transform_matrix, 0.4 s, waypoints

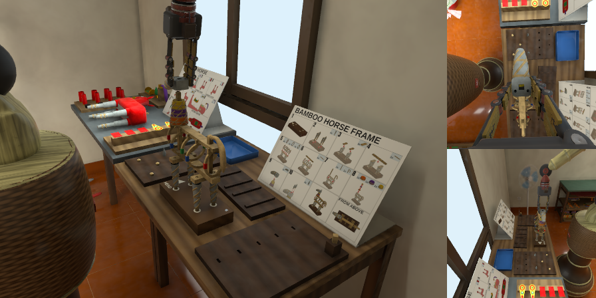R 490 45 1111, -1 19 -98, 100 3 0, 43. Base. Camera 109 -818 1320, 48 77 -42, 86 -52 2
matrix: -0.034 0.999 -0.006 0.490 0.982 0.034 0.185 0.045 0.185 0.000 -0.983 1.111; gripper: 0.043
base: 0.000 0.000 0.000

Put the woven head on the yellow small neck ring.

matrix: -0.034 0.999 -0.008 0.485 0.980 0.035 0.194 0.048 0.194 -0.002 -0.981 1.110; gripper: 0.042
